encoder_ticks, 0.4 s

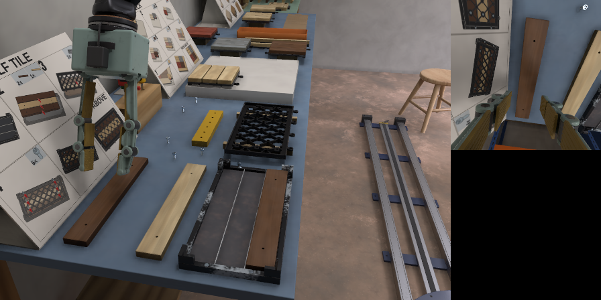R joints -2 60 84 40 43 61, 928 181 55, 0 43 -90, -100 0 0, 64. Torso joints 228. Camera 563 777 452, 18 -85 -50, -98 -21 -1
2023,2727,3000,2497,2537,2746,64,228

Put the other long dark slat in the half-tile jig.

2025,2762,2998,2533,2512,2706,56,228
